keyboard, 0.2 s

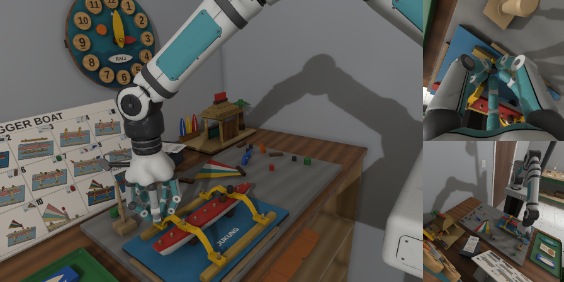R -144 358 534, 0 100 -1, 86 1 50, 20, tips 0 -18 147, 18 -6 147, 11 15 147, -11 15 147, -17 -6 146. Base. Camera 432, -2 35 94, 100 6 0

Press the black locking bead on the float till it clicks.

> d1 r11 s1
